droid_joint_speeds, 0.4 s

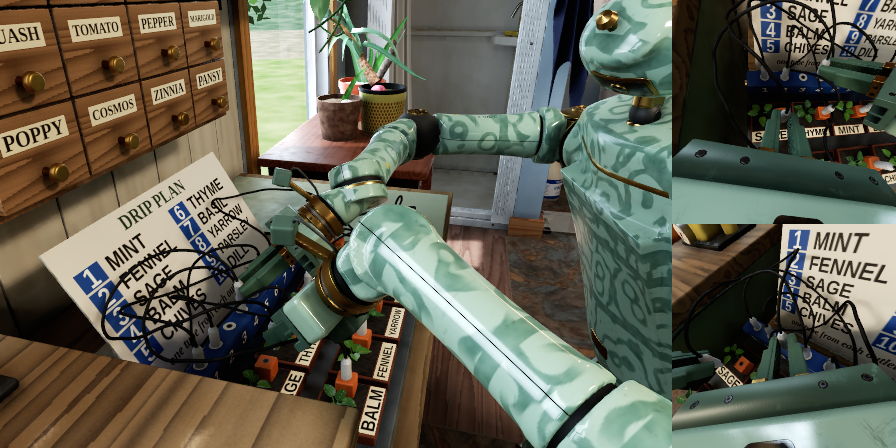R joints 114 5 -91 79 -153 60 45, 733 124 99, 72 44 -54, 52 -86 -1, 12. L joints 106 58 -72 112 -130 74 9, 670 221 100, 61 -31 -73, -45 -89 1, 11. Torso joints 87. Base. Camera 573 669 463, 6 -90 -44, -100 -6 -1

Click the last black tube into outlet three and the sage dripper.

[-0.15, -0.08, 0.00, -0.16, -0.31, -0.16, 0.19, 1.00, -0.06, -0.11, -0.03, -0.12, -0.06, -0.07, 0.02, 1.00, 0.000, 0.000, 0.000, 0.000]
